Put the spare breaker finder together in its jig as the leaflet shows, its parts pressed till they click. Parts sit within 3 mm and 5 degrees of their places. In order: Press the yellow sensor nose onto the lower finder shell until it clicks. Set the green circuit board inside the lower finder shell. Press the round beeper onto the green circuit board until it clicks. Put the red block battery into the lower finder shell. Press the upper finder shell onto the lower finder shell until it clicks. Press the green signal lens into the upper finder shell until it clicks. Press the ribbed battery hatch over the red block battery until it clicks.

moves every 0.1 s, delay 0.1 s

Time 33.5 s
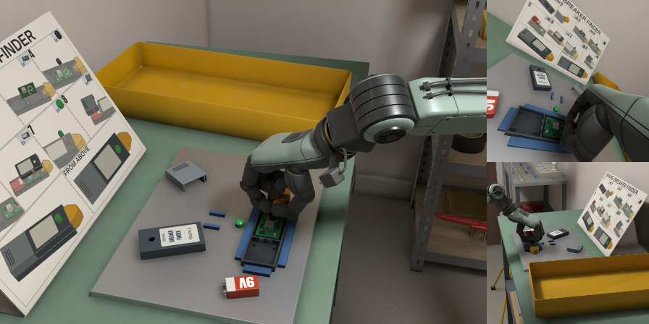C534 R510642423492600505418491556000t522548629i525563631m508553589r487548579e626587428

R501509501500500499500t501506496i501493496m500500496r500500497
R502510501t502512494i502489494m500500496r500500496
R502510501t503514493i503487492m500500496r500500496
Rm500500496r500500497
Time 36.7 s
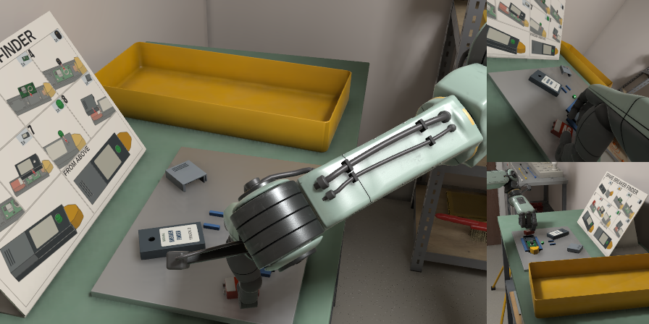C534 R499642388499600509495491599016t522531629i523581631m508553590r487548580e577566396

hold
hold
R500505500
R500509500500501499500
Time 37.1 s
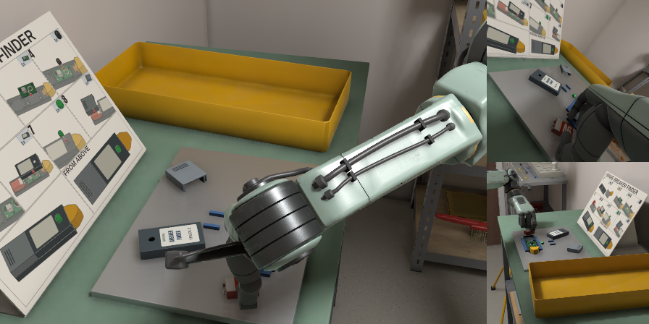C534 R499642388499600508495491599016t522531629i523581631m508553590r487548580e577565396

R500506500t500504500i500496500
R500502501500500500500t500505500i501495500
Ri501495500
Ri501495500
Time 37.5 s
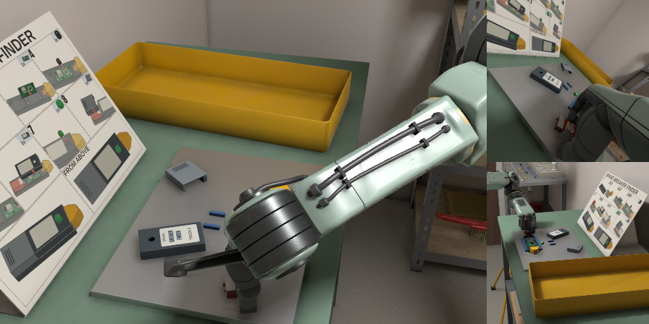C534 R499645388500600509495491600011t522535629i523577631m508553590r487548580e576564395

Rt500498499i500498499
Rt500501498i500497498m500500498r500500498
R500500499m500500496r500500497
Rt501504499i501497499r500500497
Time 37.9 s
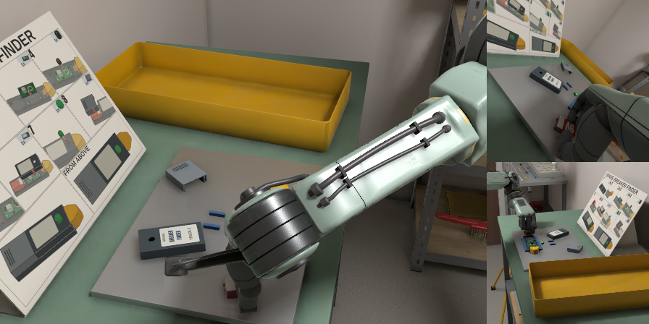C534 R499645388499600509495491600010t522535628i524575630m508553588r487548579e576564395

Ri501495499m500500496r500500497
Rt501504499i501494498m500500497r500501497
Rt500505498m500500497r500501497
R498497500500499500500t500506498i501493497m500500498r500501497
